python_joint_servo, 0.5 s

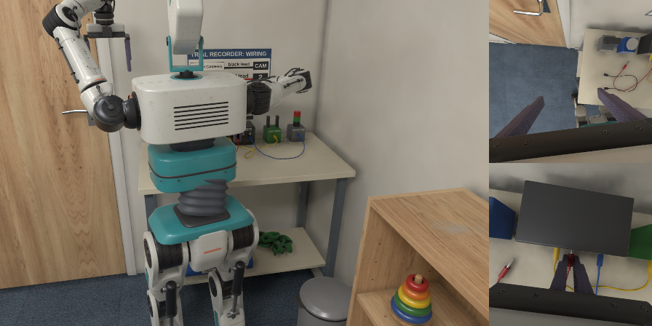R joints 96 65 -111 100 79 -66 51, 505 -379 49, 22 -5 -97, -22 -97 0, 13. L joints 145 19 -128 65 -39 101 -147, 483 175 421, 0 0 -100, 0 -100 0, 128. Torso joints 387. Base. Camera -1088 358 701, 82 -40 -41, -43 -90 2
right.servo_j([1.683, 1.127, -1.943, 1.743, 1.384, -1.147, 0.896])
right.gripper.move(0.013)
left.servo_j([2.526, 0.324, -2.239, 1.138, -0.677, 1.755, -2.558])
left.gripper.move(0.128)
torso.move(0.387)
base.move(0.000, 0.000, 0.000)

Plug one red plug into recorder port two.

right.servo_j([1.674, 1.126, -1.935, 1.737, 1.354, -1.126, 0.907])
right.gripper.move(0.000)
left.servo_j([2.526, 0.324, -2.239, 1.136, -0.676, 1.757, -2.558])
